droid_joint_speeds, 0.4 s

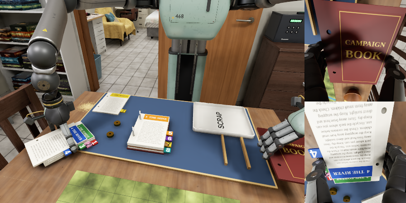R joints 94 48 -124 73 -61 11 -115, 579 -434 33, 0 -1 -100, -62 -78 1, 126, tips 0 -78 144, 23 69 146, 0 69 146, -23 70 146. L joints 103 36 -123 78 -66 17 41, 615 292 120, 0 -4 -100, 4 100 -4, 126, tips 0 78 144, 23 -72 146, 0 -72 146, -23 -72 146. Torso joints 718. Base. Camera 1013 -24 506, -83 -15 -54, -17 99 -1

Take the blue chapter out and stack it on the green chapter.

[0.15, 0.04, 0.03, 0.16, -0.15, 0.00, 0.00, 0.00, 0.000, -0.008, -0.007, 0.000, 0.009, 0.000, 0.000, 0.009, 0.000, 0.000, 0.009, 0.000, 0.00, 0.00, 0.00, 0.00, 0.00, 0.00, 0.00, 0.07, 0.000, 0.000, 0.000, 0.000, 0.000, 0.000, 0.000, 0.000, 0.000, 0.000, 0.000, 0.000, 0.000, 0.000, 0.000, 0.000]
